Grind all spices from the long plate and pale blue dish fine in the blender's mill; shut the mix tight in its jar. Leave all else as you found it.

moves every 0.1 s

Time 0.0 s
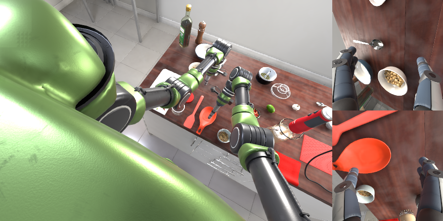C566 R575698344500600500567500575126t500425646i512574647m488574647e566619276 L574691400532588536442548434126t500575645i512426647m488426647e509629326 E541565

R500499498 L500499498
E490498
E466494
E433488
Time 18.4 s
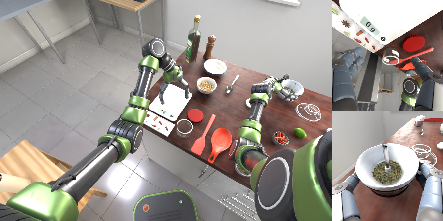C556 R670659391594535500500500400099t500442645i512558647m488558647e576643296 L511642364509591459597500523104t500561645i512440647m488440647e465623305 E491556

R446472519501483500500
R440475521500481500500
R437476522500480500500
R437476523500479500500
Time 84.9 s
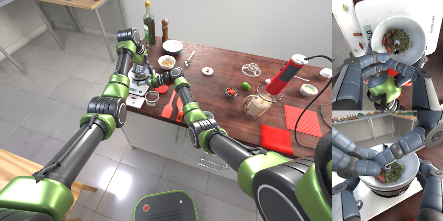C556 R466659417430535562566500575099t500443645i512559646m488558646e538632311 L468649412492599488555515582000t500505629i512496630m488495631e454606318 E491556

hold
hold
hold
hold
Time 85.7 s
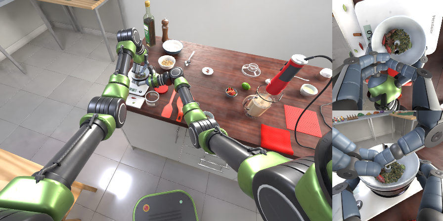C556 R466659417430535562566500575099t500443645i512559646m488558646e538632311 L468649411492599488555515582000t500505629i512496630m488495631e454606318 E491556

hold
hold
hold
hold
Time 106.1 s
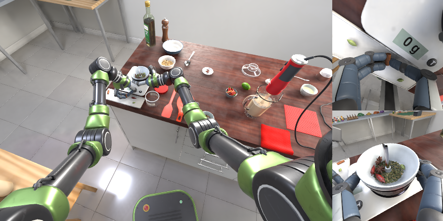C556 R466659417430535562566500575099t500443645i512559646m488558646e538632312 L445672390500600500598500519006t500512630i512489631m488489631e437629301 E491556

L501501499t500499500i500505500m500501500
Lt500498499i500501499m500501499
Lt500497497i500502498m500503498
hold
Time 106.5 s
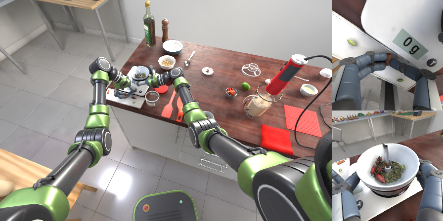C556 R466659417430535562566499575099t500443645i512559647m488558646e538632312 L445672390500600500598500519004t500510629i512490631m488490631e437629301 E491556

hold
hold
hold
hold
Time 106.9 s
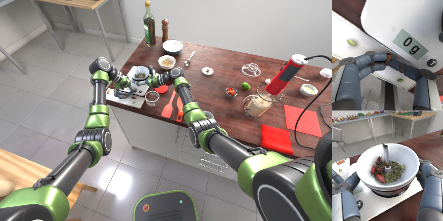C556 R466659417430535562566499575099t500443645i512559647m488558646e538632312 L445672390500600500598500519003t500510629i512490630m488490630e437629301 E491556

hold
L500489498
L501476500
L505460506
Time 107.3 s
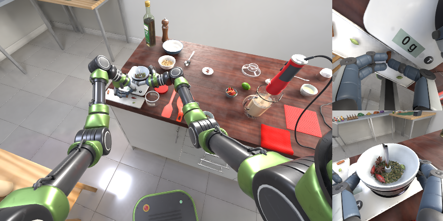C556 R466659417430535562566500575099t500443645i512559647m488558646e538632312 L445668390500600500598500519000t500508627i512492630m488492630e437629301 E491556

L510450513t500498499i500502499
L516448521500500501500t500498499i500502499m500502499
L517456522t500498502i500504501m500503501
L512472515m500503501
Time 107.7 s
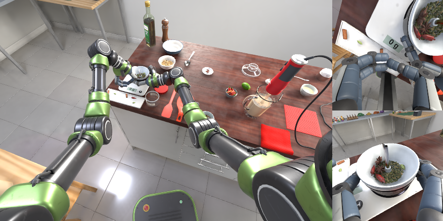C556 R466659417430535562566499575099t500443645i512559647m488558646e538632312 L450653397499600500598501519000t500506628i512494630m488494630e439621309 E491556

Lt500501501i500500501m500500501
Lt500497499i500502499m500503499
Lt500495497i500504498m500504498
Li500504498
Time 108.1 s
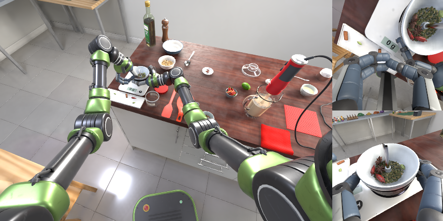C556 R466659417430535562566500575099t500443645i512559647m488558646e538632311 L450651398499600500598501519000t500505628i512496630m488496630e439618311 E491556

Lt500497499i500503499
Lt500500501i500501500m500501500
hold
hold
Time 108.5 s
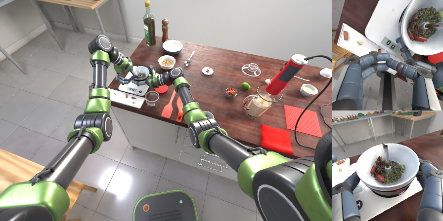C556 R466659417430535562566500575099t500443645i512559646m488558646e538632311 L450651398499600500598501519000t500505629i512496630m488496630e439618311 E491556

hold
hold
hold
hold
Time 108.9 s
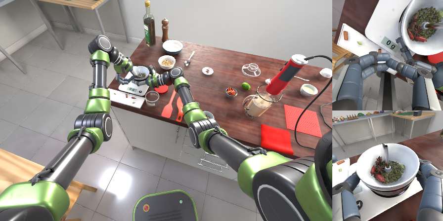C556 R466659417430535562566499575099t500443645i512559647m488558646e538632311 L450651398499600500598501519000t500505629i512496630m488496630e439618311 E491556

hold
hold
hold
hold
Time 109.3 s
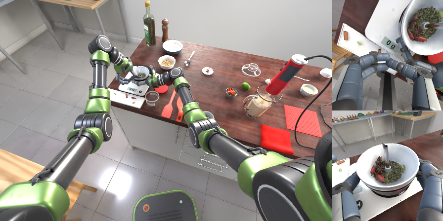C556 R466659417430535562566500575099t500443645i512559647m488558646e538632311 L450651398499600500598501519000t500505629i512496630m488496630e439618311 E491556

hold
hold
hold
hold
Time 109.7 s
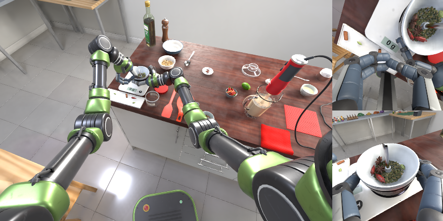C556 R466659417430535562566500575099t500443645i512559646m488558646e538632311 L450651398499600500598501519000t500505629i512496630m488496630e439618311 E491556

hold
hold
hold
hold
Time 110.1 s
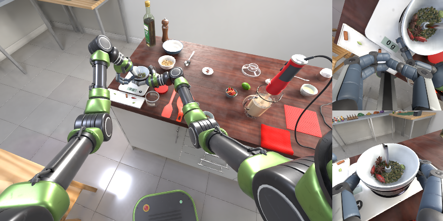C556 R466659417430535562566500575099t500443645i512559647m488558646e538632311 L450651398499600500598501519000t500505629i512496630m488496630e439618311 E491556

hold
hold
hold
hold
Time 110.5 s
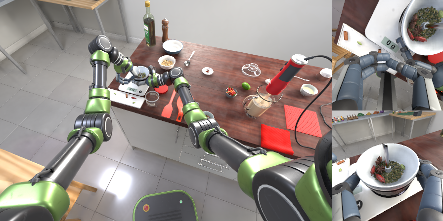C556 R466659417430535562566500575099t500443645i512559647m488558646e538632311 L450651398499600500598501519000t500505629i512496630m488496630e439618311 E491556

hold
hold
hold
hold
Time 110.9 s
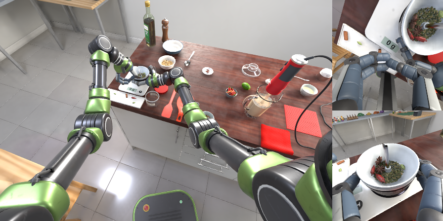C556 R466659417430535562566500575099t500443645i512559647m488558646e538632311 L450651398499600500598501519000t500505629i512496630m488496630e439618311 E491556

hold
hold
hold
hold
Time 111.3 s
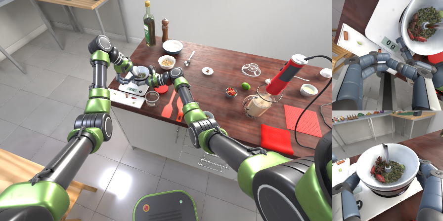C556 R466659417430535562566500575099t500443645i512559647m488558646e538632311 L450651398499600500598501519000t500505629i512496630m488496630e439618311 E491556

hold
hold
hold
hold
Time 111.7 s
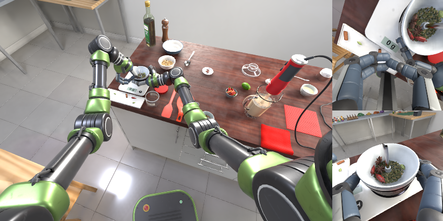C556 R466659417430535562566500575099t500443645i512559647m488558646e538632311 L450651398499600500598501519000t500505629i512496630m488496630e439618311 E491556

hold
hold
hold
hold
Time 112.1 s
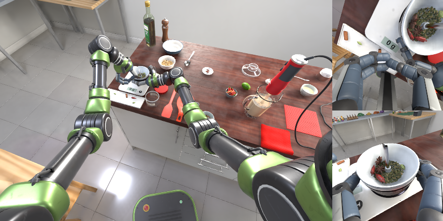C556 R466659417430535562566500575099t500443645i512559647m488558646e538632311 L450651398499600500598501519000t500505629i512496630m488496630e439618311 E491556

hold
hold
hold
hold
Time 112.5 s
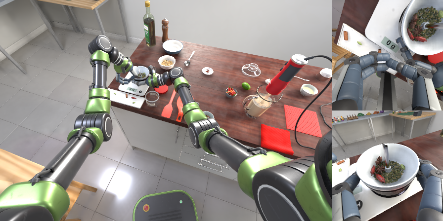C556 R466659417430535562566500575099t500443645i512559647m488558646e538632311 L450651398499600500598501519000t500505629i512496630m488496630e439618311 E491556

hold
hold
hold
hold
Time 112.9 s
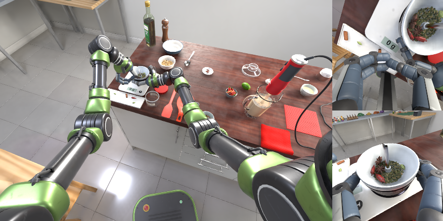C556 R466659417430535562566500575099t500443645i512559647m488558646e538632311 L450651398499600500598501519000t500505629i512496630m488496630e439618311 E491556

hold
hold
L496510492500497500500i500500499m500500499
L491521486500495500500t500505500i500495500m500496500
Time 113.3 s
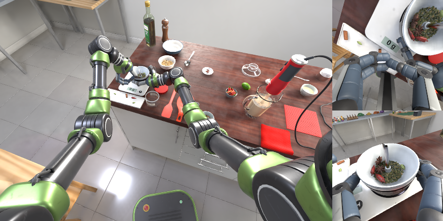C556 R466659417430535562566500575099t500443645i512559647m488558646e538632311 L450652397499600500598501520000t500505629i512496630m488496630e439619310 E491556

L486530480500493500500t500510500i500490500m500490500
L485533479500493499500t500512500i500489500m500488500
L488533482500494499500
L492532487500495499500
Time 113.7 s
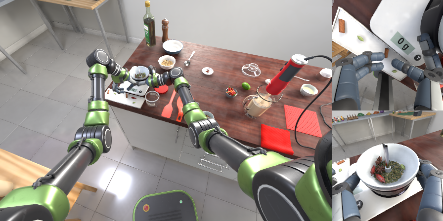C556 R466659417430535562566499575099t500443645i512559647m488558646e538632312 L445663391500600500596500527015t500517629i512485630m488484630e438627303 E491556

L496528492
L498523496
L500517498i500499500
L500512498
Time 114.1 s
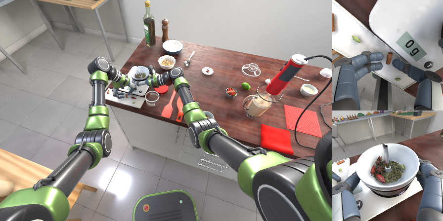C556 R466659417430535562566500575099t500443645i512559647m488558646e538632312 L444671390500600500596500529017t500518629i512484630m488483630e437630300 E491556

hold
hold
L501500499
Lt500500501
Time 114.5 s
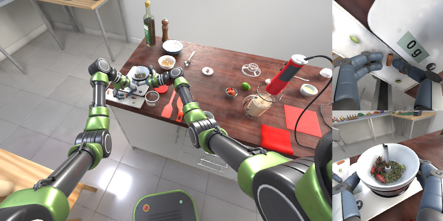C556 R466659417430535562566499575099t500443645i512559647m488558646e538632312 L445672390500600500596500529017t500517629i512483630m488483630e437631300 E491556

hold
hold
hold
hold
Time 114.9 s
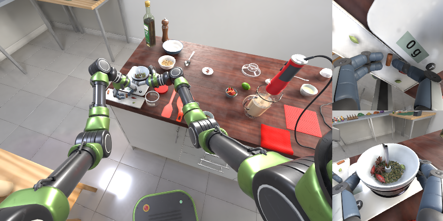C556 R466659417430535562566499575099t500443645i512559647m488558646e538632312 L445672390500600500596500529017t500517629i512483630m488483630e437631300 E491556

Lt500501501
hold
Lt500502501
hold
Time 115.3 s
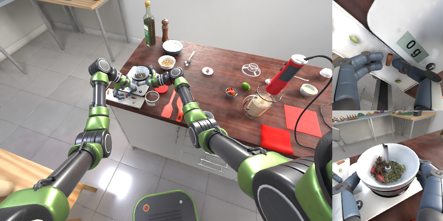C556 R466659417430535562566499575099t500443645i512559647m488558646e538632312 L445672390500600500596500529017t500517629i512483630m488483630e437631300 E491556

hold
hold
Lt500502501
Lt500502502
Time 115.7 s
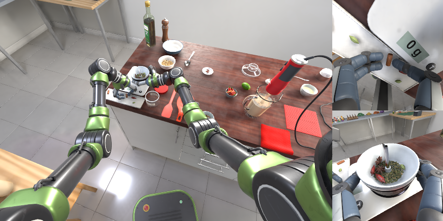C556 R466659417430535562566499575099t500443645i512559647m488558646e538632312 L445672390500600500596500529017t500517629i512483630m488483630e437631300 E491556

hold
hold
hold
hold
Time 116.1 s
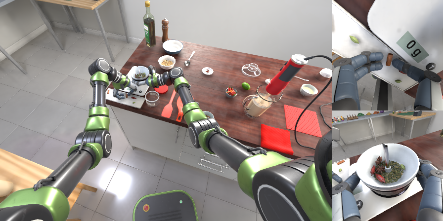C556 R466659417430535562566499575099t500443645i512559647m488558646e538632312 L445672390501600500596500529017t500517630i512483630m488483630e437630300 E491556

hold
hold
hold
Lt500503501
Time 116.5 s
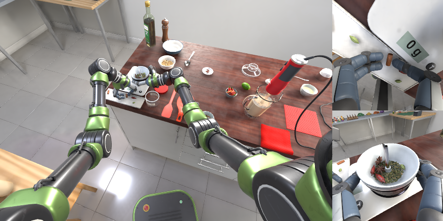C556 R466659417430535562566499575099t500443645i512559647m488558646e538632312 L445672390501600500596499529017t500517630i512483630m488483630e437630300 E491556

hold
hold
hold
hold
